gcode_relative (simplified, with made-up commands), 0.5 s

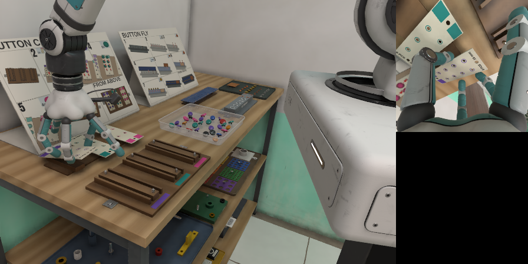R 608 -157 52, 0 0 -100, 32 95 1, 61, tips 0 -39 147, 107 -35 134, 23 32 147, -22 30 146, -107 -35 135. Base. Camera 264 410 393, 9 -91 -41, -99 -13 8

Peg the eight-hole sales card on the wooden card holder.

G91 G1 X0.0 Y-0.4 Z-22.0 A0.0 B0.0 C0.0 S57.0
M100 (index) 1.0 -0.7 -1.7
M100 (ring) 1.1 -0.7 0.3
M100 (little) -1.1 -0.1 -1.6
